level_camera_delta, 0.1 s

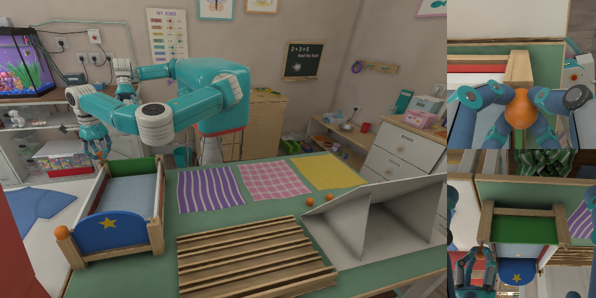R -410 321 852, 17 83 -53, 85 -40 -35, 126, tips 0 -73 123, 72 0 123, 0 72 123, -72 0 123. L -439 399 634, -1 100 0, -85 -1 53, 18, tips 0 16 122, 17 0 122, 0 -15 122, -15 0 122. Base. Camera 546, 1 50 87, 100 -3 0

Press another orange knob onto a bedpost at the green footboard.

R500500500 L500505501500500500485t500474482i465500471m498536471r535501472
